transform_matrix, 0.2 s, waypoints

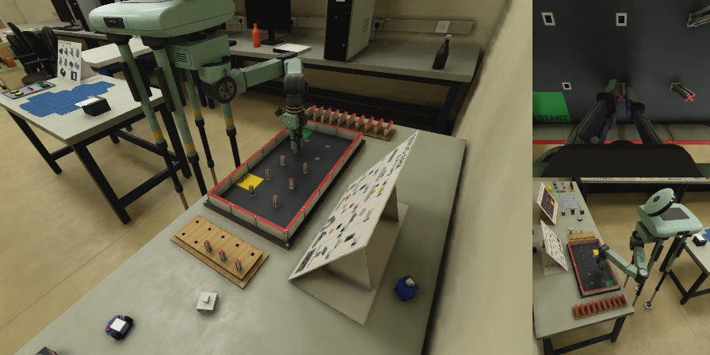R 554 47 810, 1 0 -100, 0 -100 0, 11. Base. Camera 1001 -729 1382, -48 60 -64, 82 57 -7
matrix: 1.000 -0.003 0.006 0.554 -0.003 -1.000 -0.003 0.047 0.006 0.003 -1.000 0.810; gripper: 0.011
base: 0.000 0.000 0.000

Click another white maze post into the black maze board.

matrix: 1.000 -0.004 0.001 0.554 -0.004 -1.000 -0.001 0.047 0.001 0.001 -1.000 0.811; gripper: 0.000
